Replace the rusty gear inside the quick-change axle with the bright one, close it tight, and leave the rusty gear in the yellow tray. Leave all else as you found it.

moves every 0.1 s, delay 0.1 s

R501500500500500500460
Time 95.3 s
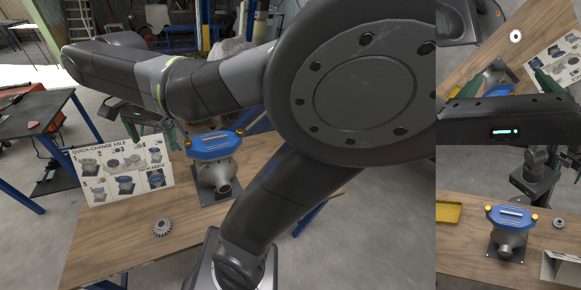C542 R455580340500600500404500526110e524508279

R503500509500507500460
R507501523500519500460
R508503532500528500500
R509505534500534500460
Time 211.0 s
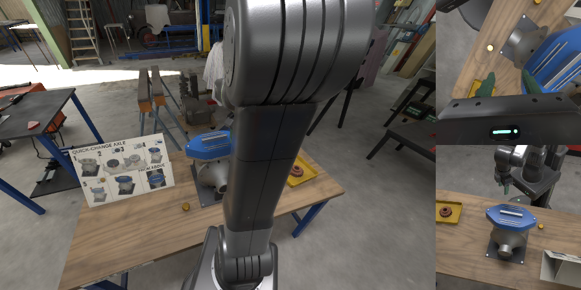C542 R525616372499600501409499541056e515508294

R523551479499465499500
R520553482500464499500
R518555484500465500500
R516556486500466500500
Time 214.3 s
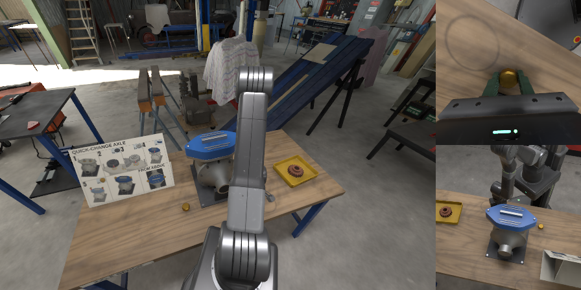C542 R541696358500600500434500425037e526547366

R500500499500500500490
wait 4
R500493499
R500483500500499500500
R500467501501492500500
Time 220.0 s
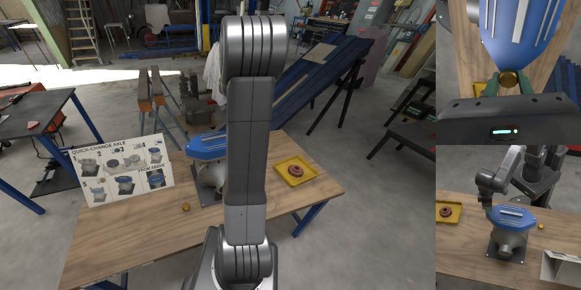C542 R526622407500600500465500594037e514517327

R500500498500559500500
R500500498500560500500
R499500498500560501500
R500500498500559500500
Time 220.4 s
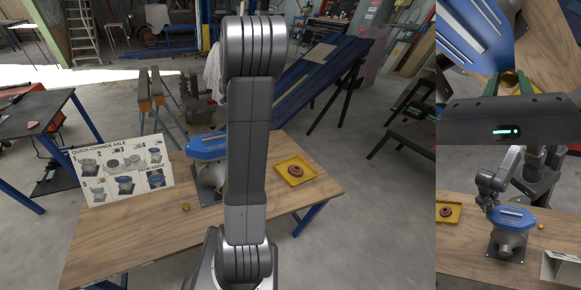C542 R526622407500600500551500586037e514517327

R500500498500559500500
R500500498500556500500
R500500498500535500500
R500500498500512500500
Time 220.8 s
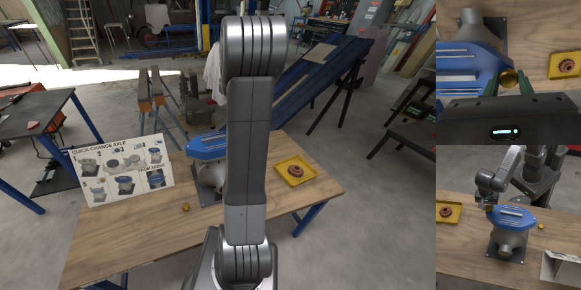C542 R526622406500600500596500529037e514517327

hold
hold
R500499499500500500500
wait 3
R500499499500500500510
R500499499500500500509
hold
hold
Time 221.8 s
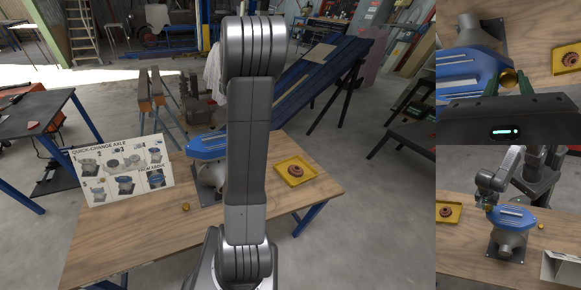C542 R526622407500600500596500527037e514517327

hold
hold
R500500499500490500500
R500501498500467500500
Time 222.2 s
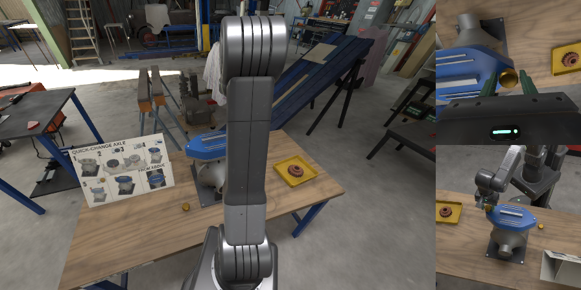C542 R526622407500600500596500529046e514517327

R500501498500449500500
R500499499500442500500
R500499499500441501500
R500499499500440501500
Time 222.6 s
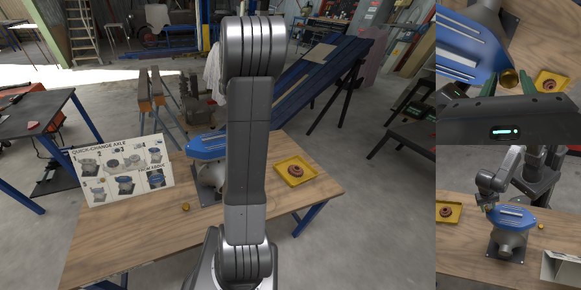C542 R526622407500600500550500586046e514517327

R501499499500440500500
R500499499501441500500
R500499499500441500500
R500499499500441500500
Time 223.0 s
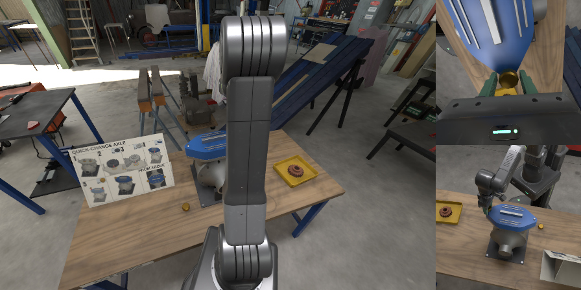C542 R526622406500600500464500593046e514517327

R500500499500441500500
R500499498500441500500
R500499499500440500500
R500499499500440500500
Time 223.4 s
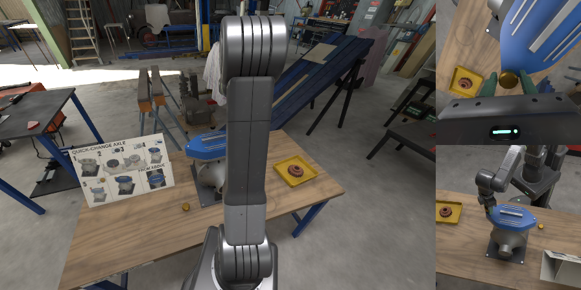C542 R526622406500600500405500530046e514517327

R500500499500441500500
R500499499500441500500
R501499499500441500500
R501499499500441500500
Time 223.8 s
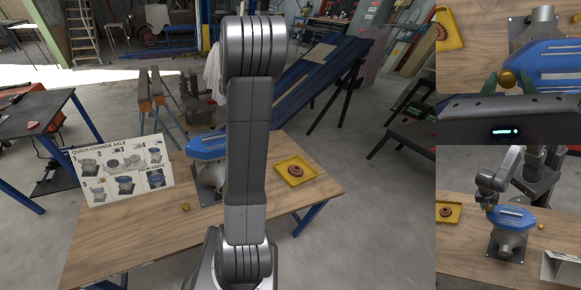C542 R526622407500600500417500444046e514517327

R500499499500440500500
R500499499500440500500
R500499499500441500500
R500499498500441500500
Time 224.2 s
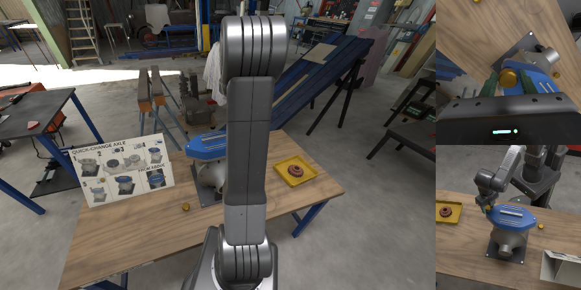C542 R526622407500600500492500400046e514517327

R500500498500450500460
R500500499500473500460
R500499499500492500460
hold
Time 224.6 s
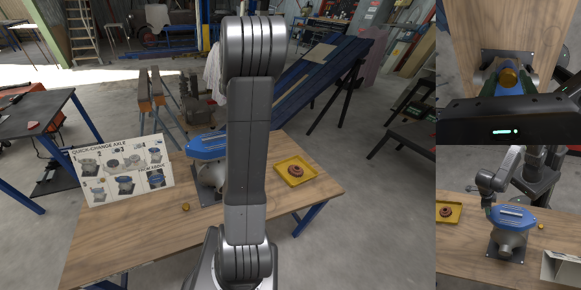C542 R526622407500600500547500412046e514517327

hold
R500499499500500500490
R500499499500509500490
R500500499501532500490
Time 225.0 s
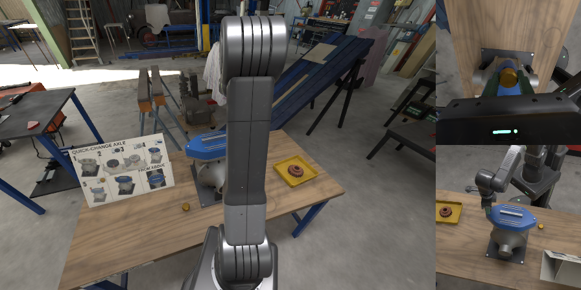C542 R526622407500600500546500411037e514517327

R500500498500552500500
R501500498500559500500
R501500498500559500500
R501500498500559500500
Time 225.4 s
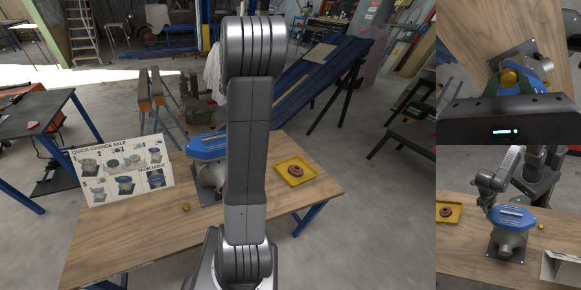C542 R526622407500600500473500404037e514517327

R500500498500560500500
R500500498500560500500
R500500498500559500500
R500500498500559500500
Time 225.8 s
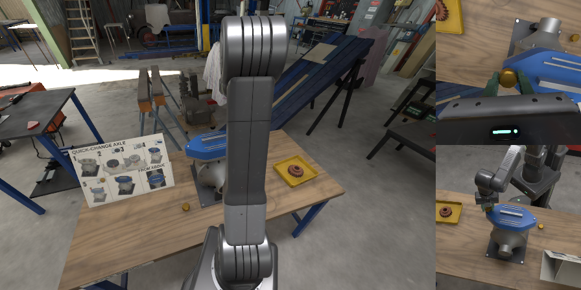C542 R526622407499600500408500461037e514517327

R500500498500559500500
R500500497500560500500
R500500497499560500500
R500500497499559500500
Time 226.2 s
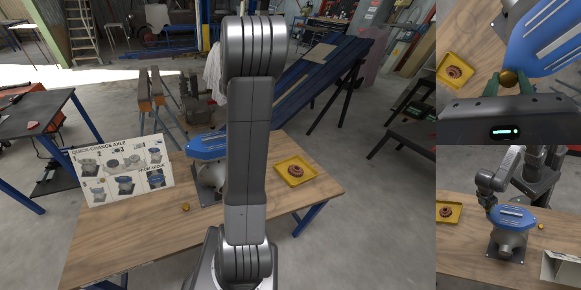C542 R526622407500600500412499548037e514517327

R500500498499559500500
R500500498499560500500
R499500498499560500500
R499500498499559500500
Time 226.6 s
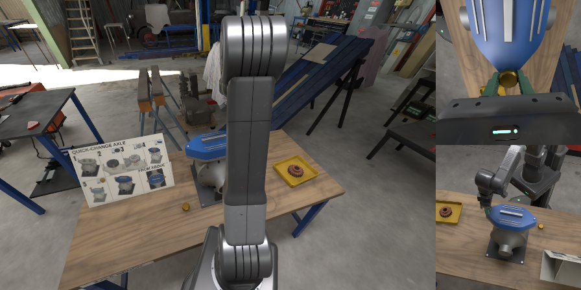C542 R526622407500600501482499598037e514517327

R499500498499559500500
R499500498500559500500
R499500498500559500500
R499500498500560501500
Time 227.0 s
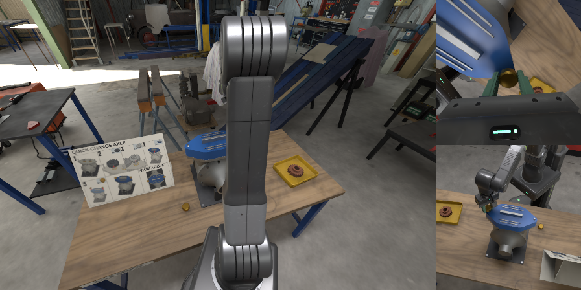C542 R526622407500600500565499576037e513517327

R499499499500551501500
R500499499500527500500
hold
R500499499500501501500
